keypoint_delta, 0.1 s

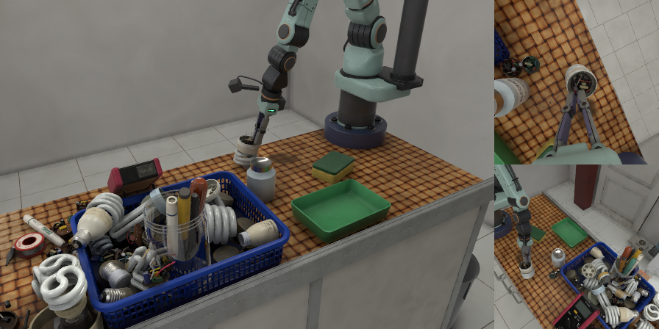R 18 425 874, -26 96 10, -28 -18 94, 3. Camera 508, -1 50 87, 100 2 0

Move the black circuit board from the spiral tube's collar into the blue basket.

R500498500499499504501501495
